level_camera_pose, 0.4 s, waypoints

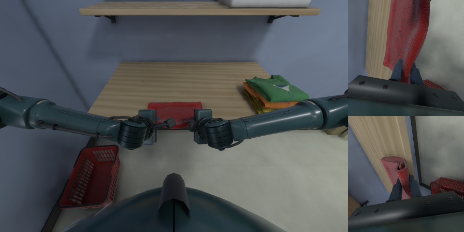R 80 399 366, -14 63 76, 1 77 -64, 20. L -71 400 362, 16 64 75, -1 76 -65, 21. Base. Head 0 45. Camera 1201, 0 71 71, 100 0 0
R520600341486563576501577436020 L482600341516564575499576435021 B500500500 E500500

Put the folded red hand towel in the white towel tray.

R520600340486563576500577436007 L482600340515564575499576435006
